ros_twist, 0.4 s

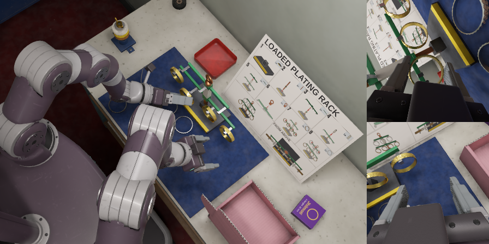R 447 -62 136, 64 -23 -73, -35 -94 -1, 80. L 507 137 111, 73 -54 -42, 0 62 -79, 64. Base. Camera 165 -273 1387, 21 26 -94, 78 -62 1

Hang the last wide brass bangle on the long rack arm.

right_twist: {linear: {x: 0.001, y: 0.002, z: -0.002}, angular: {x: 0.00, y: 0.00, z: 0.00}}
right_gripper: {position: 0.080}
left_twist: {linear: {x: 0.039, y: -0.002, z: 0.000}, angular: {x: 0.02, y: 0.01, z: -0.01}}
left_gripper: {position: 0.052}
cmd_vel: {linear: {x: 0.000, y: 0.000}, angular: {z: 0.000}}
